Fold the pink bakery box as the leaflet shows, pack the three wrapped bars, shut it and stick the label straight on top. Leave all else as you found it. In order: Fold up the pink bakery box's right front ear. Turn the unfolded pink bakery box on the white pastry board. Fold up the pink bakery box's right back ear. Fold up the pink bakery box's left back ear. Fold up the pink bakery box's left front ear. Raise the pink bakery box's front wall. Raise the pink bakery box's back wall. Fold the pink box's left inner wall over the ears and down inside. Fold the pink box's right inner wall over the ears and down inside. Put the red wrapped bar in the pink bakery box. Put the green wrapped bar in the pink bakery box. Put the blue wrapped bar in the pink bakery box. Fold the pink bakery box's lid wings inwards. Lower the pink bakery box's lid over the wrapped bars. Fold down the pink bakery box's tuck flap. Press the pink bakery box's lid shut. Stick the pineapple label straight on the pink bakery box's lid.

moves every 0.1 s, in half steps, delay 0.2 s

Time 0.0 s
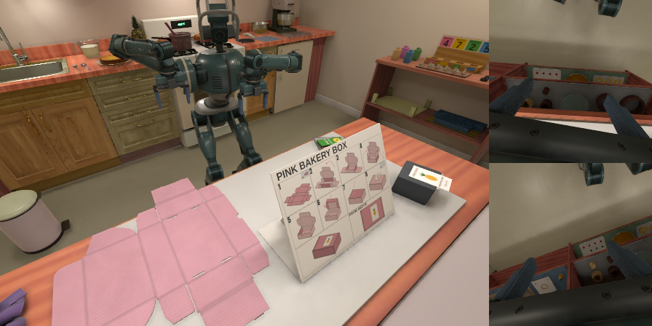C538 R422609486499600500590501543110e362558531 L509621498500600500591500542110e559583550

hold
R500496500 L500496500
R500486500e500486500 L500486500e500486500
R500474500e500472500 L500474500e500472500
R500462500e500462500 L500462500e500462500
R500454500e501458502 L500454500e500458500
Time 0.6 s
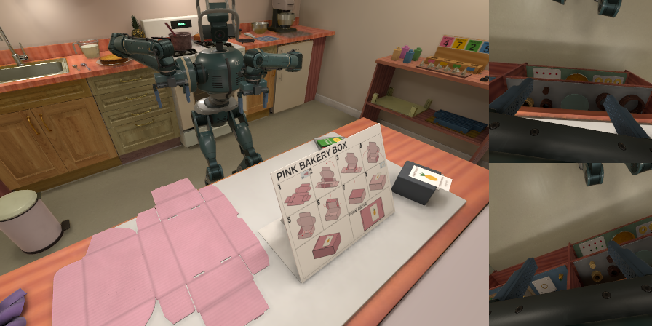C538 R422606486499600500590501543110e362557531 L509619498500600500591500542110e559582550

R500450500e501456502 L500450500e498456501
R500456500e500458500 L500456500e500458500
R500458500e500458500 L500458500e500458500
R500458500e500458500 L500458500e500458500
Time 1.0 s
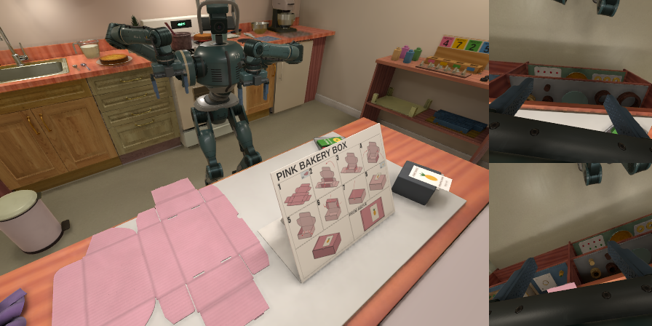C538 R422596486499600500590501543110e363548531 L509609498500600500591500542110e558573550

R500458500e500458500 L500460500e500458500
R500460500e500458500 L500460500e500460500
R500460500e500460500 L500458500e500458500
R500460500e500460500 L500460500e500460500
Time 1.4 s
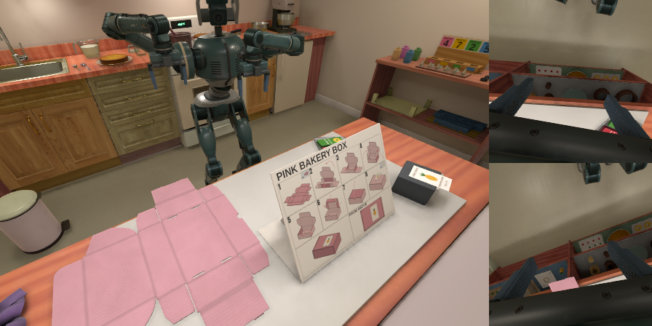C538 R422587486499600500590501543110e363538531 L509599498500600500591500542110e558563550

R500460500e500460500 L500462500e500460500
R500462500e500460500 L500462500e500460500
R500462500e500460500 L500460500e500460500
R500464500e499462498 L500464500e500462500
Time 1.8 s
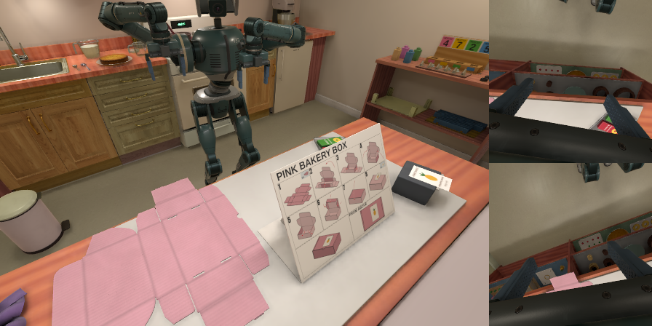C538 R422578486499600500590501543110e363529531 L509590497500600500591500542110e558554550

R500472500e498464497 L500472500e503466500
R500484500e498476497 L500484500e503480500
hold
hold
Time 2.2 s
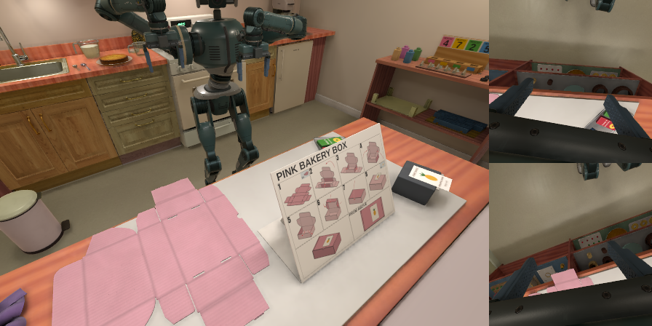C538 R422571486499600500590501543110e362521531 L509583498500600500591500542110e558546550

hold
hold
hold
hold
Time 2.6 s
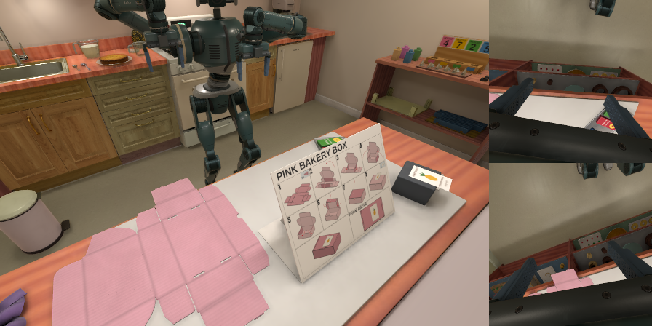C538 R422571486499600500590501543110e362520531 L509583498500600500591500542110e559545550

R499500496499500498500
R497502487495500496500
R496504478488500494500
R494504466484502492500e488510507
R493506458481502489500e487512510
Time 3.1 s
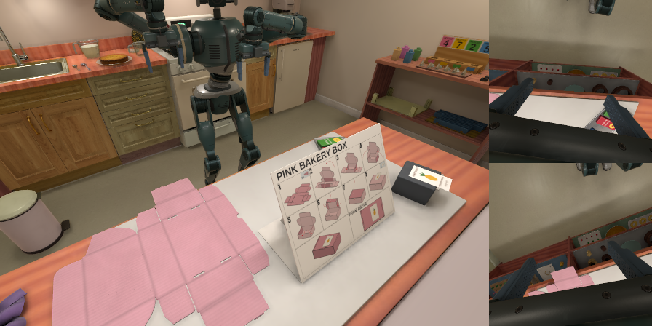C538 R422571484501600497590500543110e362521531 L509583498500600500591500542110e559545550

R492506450477500487500e482520509
R489504443472498486500e476528508
R487502434466498486500e475530509
R490500427463496485500e473536508
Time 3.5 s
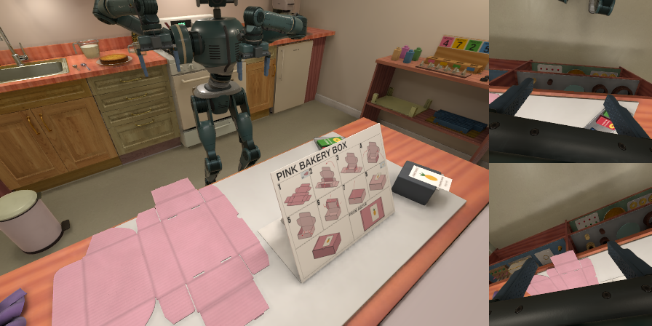C538 R420572474509598481591499542110e358524532 L509583498500600500591500542110e559545550

R490498425461494485500e473542508
R493494422455492484500e473546508
R498488421451490485500e474552505
R503482425449486486500e476558501
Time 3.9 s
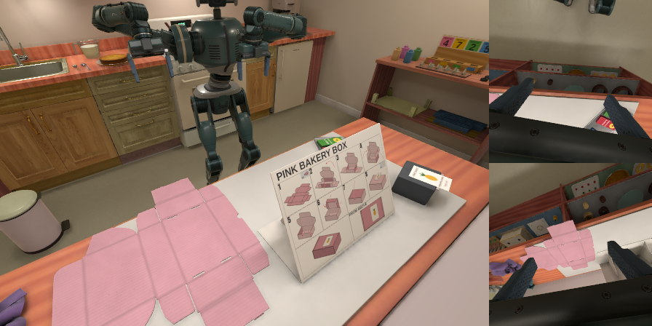C538 R418572458521587455589502546110e352532534 L509583497500600500591500542110e559545550

R512478430445482487500e480562497
R525470438442478487500e484568492
R539464450440474488500
R555456463439472483500
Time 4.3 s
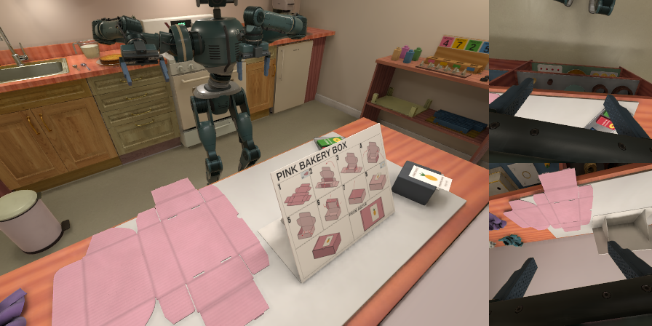C538 R419569444535564432584511553110e347544534 L509583498500600500591500542110e559545550

R571450481443470478500
R584440501447466470500
R591434516450464465500e519570463 Le500502500
R590428529451462462500e527566459
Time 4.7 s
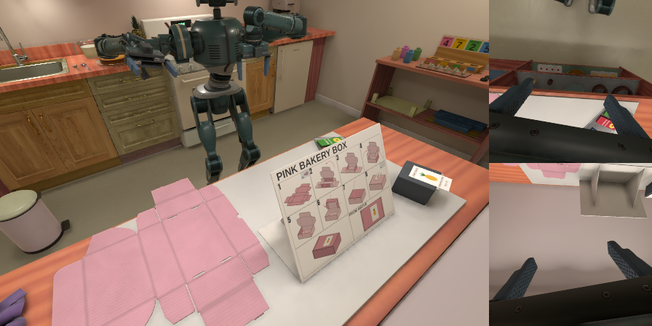C538 R433558436560520422572528563110e346559531 L509583498500600500591500542110e559545550

R589426537449460463500
R586444540448462472500e545548447
R584466541446466486500
R584496541447470500500
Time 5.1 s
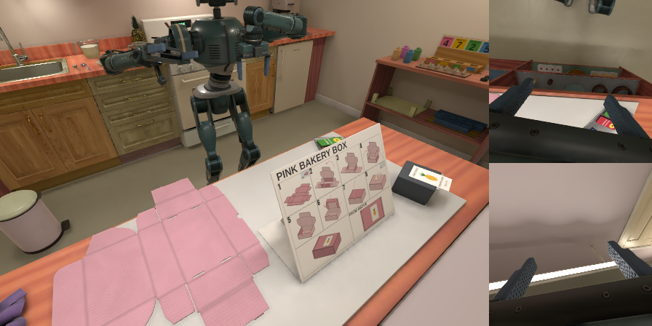C538 R453543442579474445561536571110e352573521 L508583498500600500591500542110e559545550

R586514543450472511500
R592532551451470518500
R593548559450468523500e554504456
R593564565452466529500e554496459
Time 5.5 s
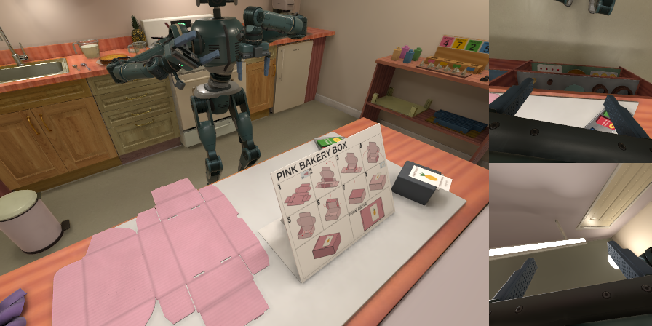C538 R473543452590461479543564564110e364578510 L508583498500600500591500542110e559545550

R587578567454464535500e555486460
R576590566455462540500e558482463
R563604560454464545500e557476466
R548610549455466550500e551464471
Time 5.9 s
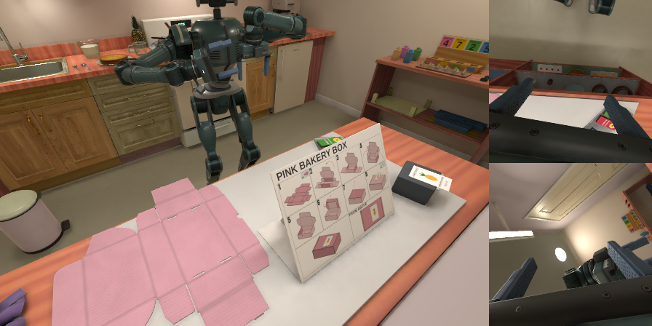C538 R493559467597483517509590543110e376577500 L509583498500600500591500542110e559545550

R531612537457468553500e555464473
R513612520459470554500e551460478
R495608504460474556500e548454481
R480596487461480558500e545458486
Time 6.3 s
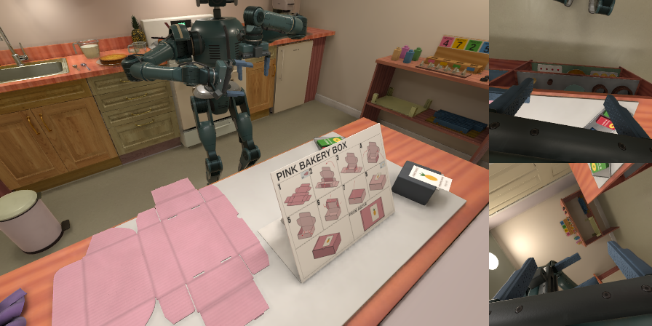C538 R502583476587529540466594508110e388571493 L509583497500600500591500542110e559545550

R469582473463484556500
R459570463463486554500
R453554455465490552500
R451538449467494548500
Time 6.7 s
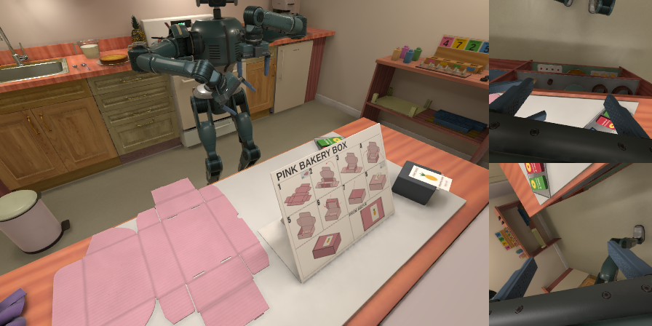C538 R496603472558572537431568476110e398562490 L508583498500600500591500542110e559545550

R450524448470496543500
R451514449473498541500
R455504454475500537500
R460498458478500530500
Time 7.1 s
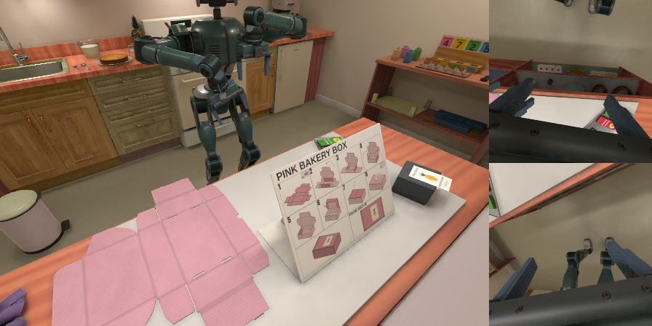C538 R485611461526595519414532460110e405554489 L509583498500600500591500542110e559545550

R466494466483502523500
R474492472486502518500
R481494479490500513500
R489496489493500508500
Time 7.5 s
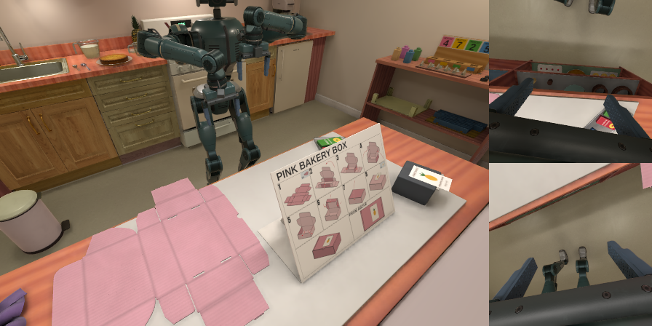C538 R476610453505600504410506458110e410548490 L509583498500600500591500542110e559545550

R495498496
hold
hold
hold
B501499500
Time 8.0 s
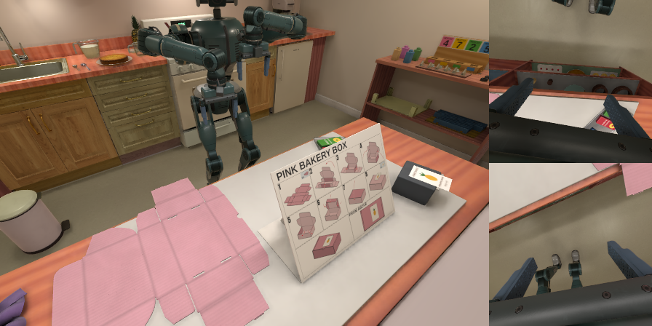C538 R474609450500600500409500457110e411547490 L509583498500600500591500542110e559545550

B504495501
B508491502
B512487503
B515484504
B518480505
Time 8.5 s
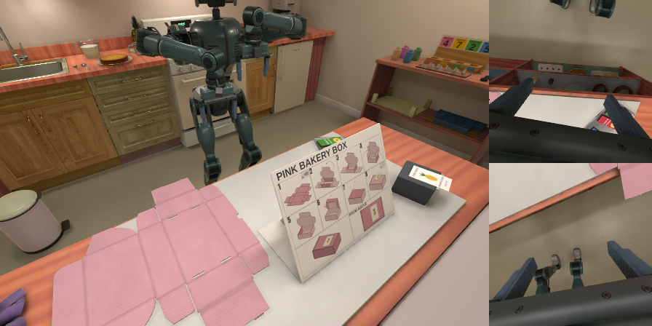C538 R473609447500600500410500457110e410547488 L508583495500600500591500542110e558545548

B520477506
B523474507
B526472508
B528469508
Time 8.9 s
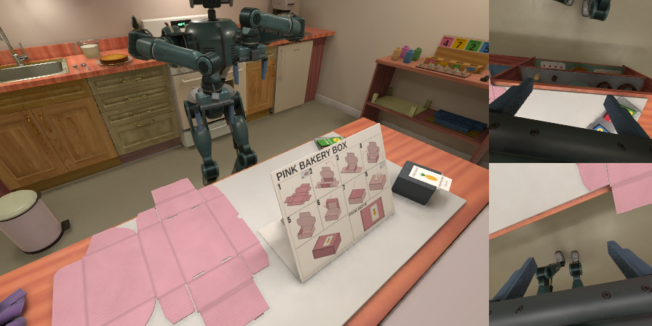C538 R471609436500600500410500456110e407547476 L504583484500600500590500544110e554545539

B530467508
B531465508
B532464509
B533463510
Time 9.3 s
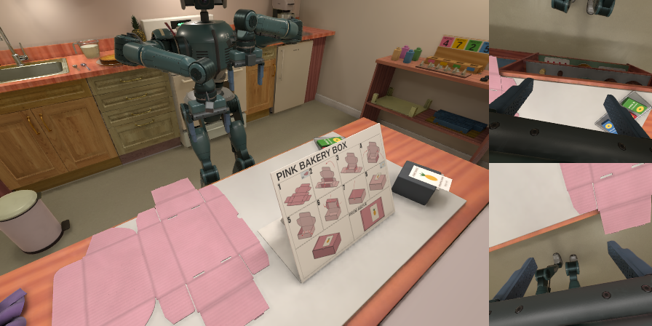C538 R468609419500600500412500453110e403547458 L500583467500600500589500546110e548545524

B534463510
B534463509
B534463509
B533464509
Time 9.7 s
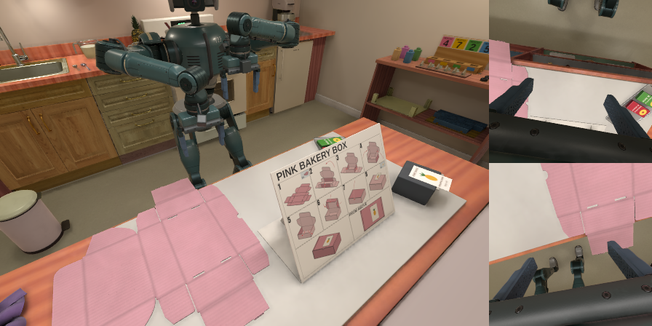C538 R465609398500600500413500451110e399547436 L495583448500600500587500549110e542545506

B532465509
B530467509
B528468508
B527470507
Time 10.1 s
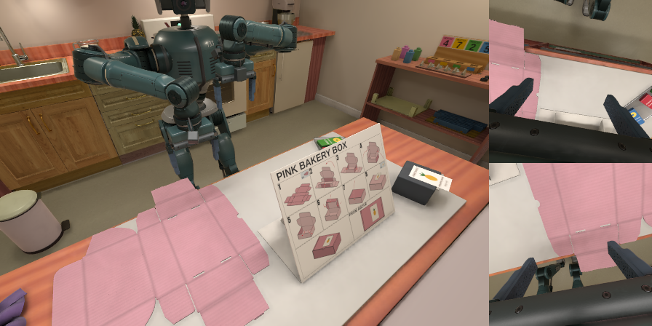C538 R462609381500600500414500449110e395547414 L492583431500600500586500551110e537545488

B525473507
B522476506
B518479505
B515483504
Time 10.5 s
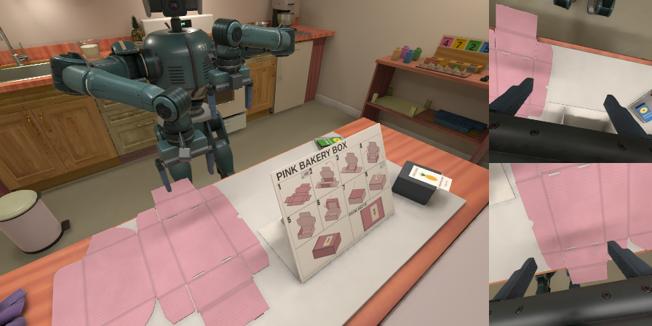C538 R460609362500600500416500446110e393547396 L489583413500600500585500553110e532545473

B513486504
L501500502 B510490503
B506494502
hold
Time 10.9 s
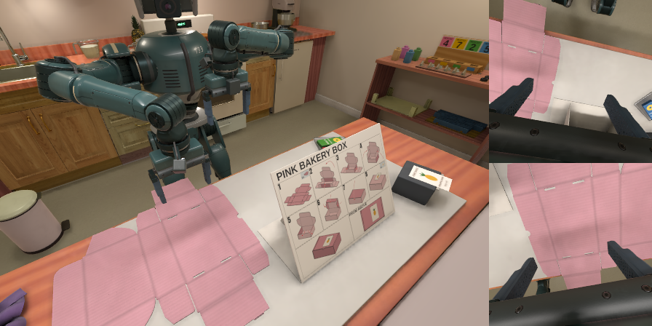C538 R460609353500600500416500445110e391547385 L487583405500600500584500554110e530545464

hold
hold
hold
hold
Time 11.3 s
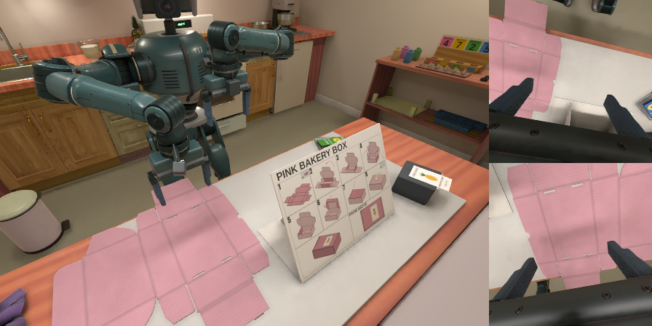C538 R460609352500600500416500445110e391547383 L487583404500600500584500554110e529545463

R510516490496500498460 L479534506500472500460
R519530478494500495500 L460568513500440500460
R524542472492500493500 L445592517500422500460
R527546469490500493500 L436602519500412500460
R527550466488500494500 L433608521500406500460
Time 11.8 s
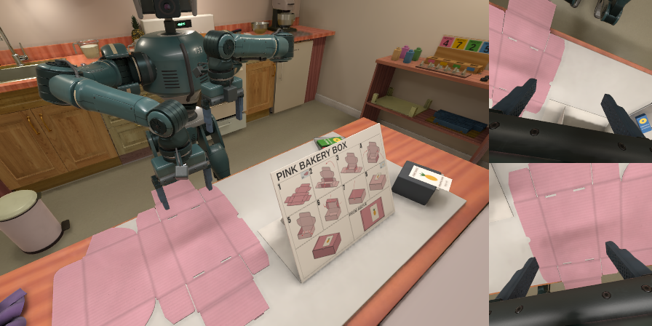C538 R462612350502600498416500445100e393548383 L483590405500600500570500571097e530548462

R529552465490502493500 L436608522498406501460
R527550466490502493500 L437604520498408501464
R525542471490500493500 L439600519498410501500
R521534474491500495500 L446586519498422501500
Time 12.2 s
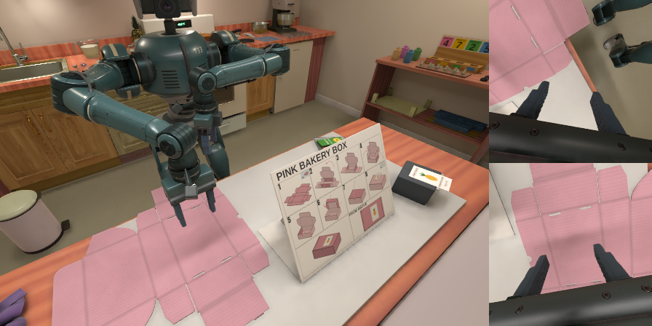C538 R468623343507599490416500446070e398555382 L469614410500600500508500600061e526557457

R517528479494500495500 L460566513500440500500
R510516487 L478536507500466500500
hold
hold
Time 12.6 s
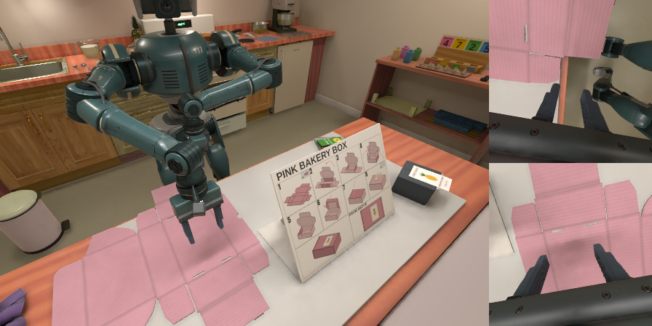C538 R472631337511598484416500446070e403560383 L457633414501600500452500588034e519566453

R500500503
hold
R500506500 L500500500
R500536500 L498504504
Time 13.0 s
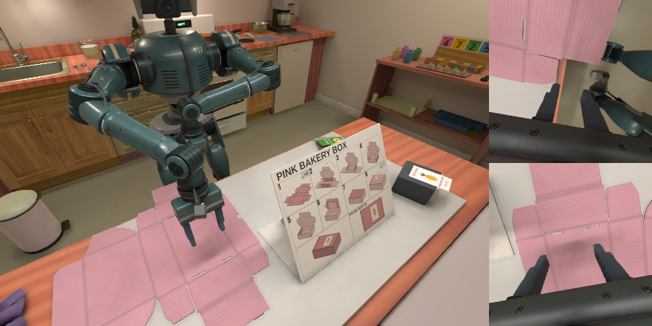C538 R473632337511598483416501445070e403561383 L456634414500600500448500586034e519567453

R497570500 L495508506
R496586501 L493512508
R497584500 L495512509
R498568501 L495512509
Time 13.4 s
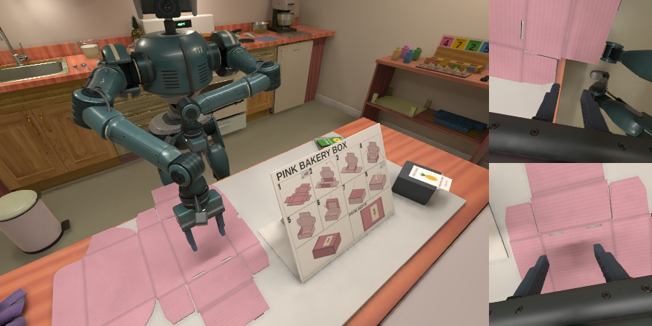C538 R472640337511598484416501445070e404565383 L456635415500600500448500586034e519568453

R498546501 L495510509
R493522508 L493510508
R488510517 L493510508
R485512524 L495510506
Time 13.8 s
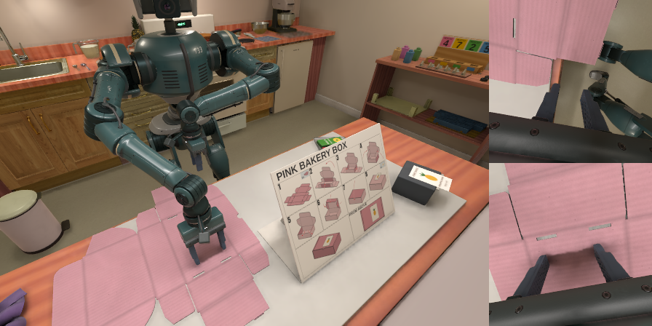C538 R472655337511598483416501445070e407573384 L455638417500600500448500586034e518569452

R485512524 L495508506501502502500
R491512517503502500500
L500502500500500500500
R495512506
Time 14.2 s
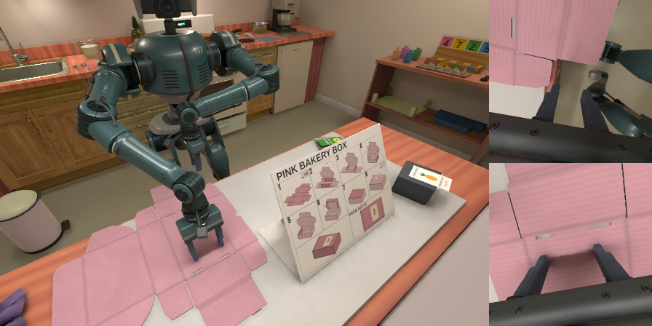C538 R470655340512598482417500445070e403571383 L453640419500600500449500586034e518570452

hold
L500504500
R496516505 L500526497
R496520505 L501550494
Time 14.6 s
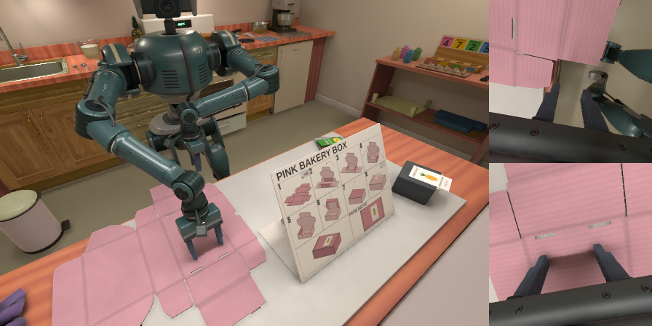C538 R470655341511598481416499445070e403571383 L453640419500600500449500586034e518570452

L501560492
L501558492500498500500
L502544493
L502530493
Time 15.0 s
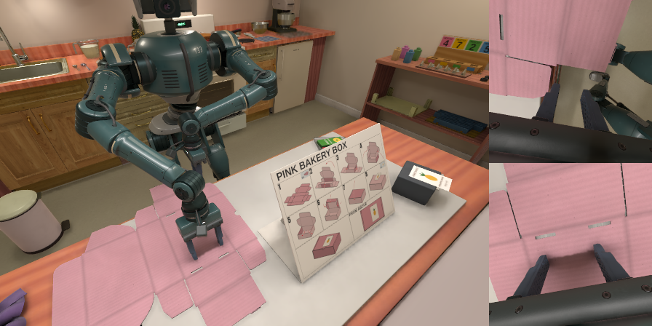C538 R470655341511598481416499445070e403571383 L453649418500600500449500586034e517575452

L507516487
L513504480
L509492485
L506484488
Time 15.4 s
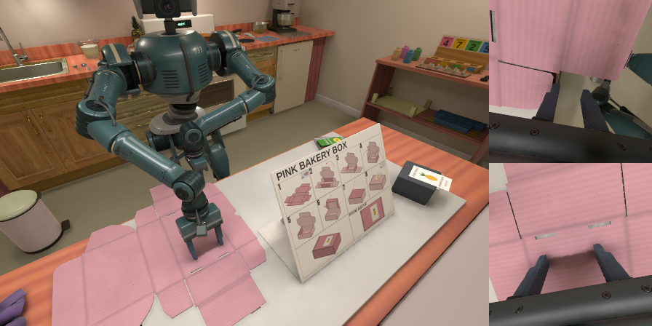C538 R470655341511598481416499445070e403571383 L455656416500600500448500585033e515579452

L506476488
L508470484
L511462479
L515458473
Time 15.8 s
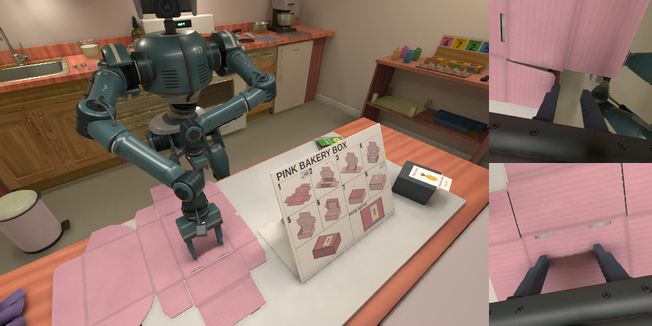C538 R470655341511598481416499445070e403571383 L455652415500600501448499586033e516578452

L522460460
L529464450
L537476439
L538494438
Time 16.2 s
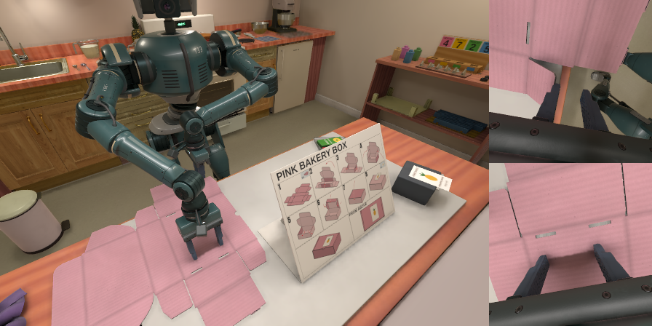C538 R470655341511597481416499445070e403571383 L458643410500600501448499586033e517573452

L535506443
L533518447
L527530454
L522540463
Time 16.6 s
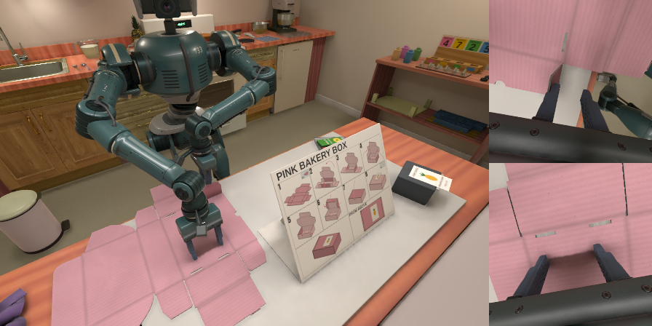C538 R470655341511598481416499445070e403571383 L465641399500600500448500585033e516572451

L515542473
L508540484
L504532492
L502524496
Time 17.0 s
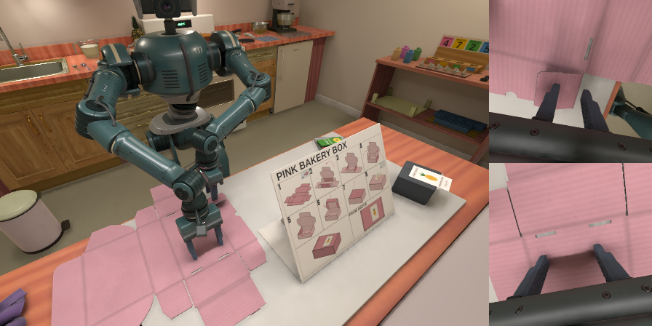C538 R470655341511598481416499445070e403571383 L470650390500600500448500586034e511577450

L500514497
hold
hold
hold
